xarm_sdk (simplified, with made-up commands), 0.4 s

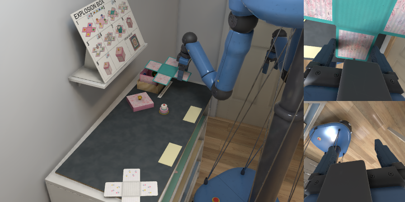R 289 -369 966, 0 0 -100, 0 -100 0, 94. L 448 194 1029, 17 -2 -99, 56 -82 11, 87. Base. Camera -700 1139 1881, 69 -44 -58, -54 -84 1
right.set_servo_cartesian([289.0, -369.2, 966.3, 180.0, 0.0, 0.0])
right.set_gripper_position(850)
left.set_servo_cartesian([448.0, 194.4, 1029.1, 173.6, -7.5, 35.2])
left.set_gripper_position(784)
base.move(0.0, 0.0, 0.0)

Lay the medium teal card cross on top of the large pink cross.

right.set_servo_cartesian([289.5, -369.2, 966.1, 180.0, 0.0, 0.0])
left.set_servo_cartesian([525.7, 224.2, 1016.6, 177.9, -3.1, 33.5])
left.set_gripper_position(765)
